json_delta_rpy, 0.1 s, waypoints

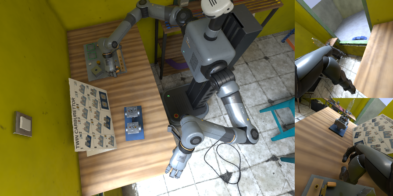R 592 -159 73, -9 0 -100, 28 96 -2, 4, tips 17 32 107, 25 61 109, 6 43 75, -13 41 67. L 423 509 239, 1 0 -100, -64 -77 0, 96, tips 17 13 122, 29 -106 123, 6 -107 125, -18 -107 121. Base. Camera 523 502 1064, -8 -38 -92, -96 29 -3

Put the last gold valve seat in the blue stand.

{"right": {"position": {"x": -11.6, "y": -109.5, "z": -17.2}, "rotation": {"roll": 0.1, "pitch": -2.2, "yaw": 2.0}, "thumb": {"thumb_x": -0.1, "thumb_y": 0.0, "thumb_z": -0.1}, "index": {"index_x": -0.1, "index_y": 0.1, "index_z": 0.0}, "middle": {"middle_x": 0.0, "middle_y": 0.1, "middle_z": -0.5}, "ring": {"ring_x": -0.1, "ring_y": 0.2, "ring_z": -0.5}}, "left": {"position": {"x": 0.2, "y": -0.1, "z": -0.1}, "rotation": {"roll": -0.1, "pitch": 0.5, "yaw": -0.8}}, "base": {"forward": 0.1, "left": 0.0, "turn_left": 0.0}}
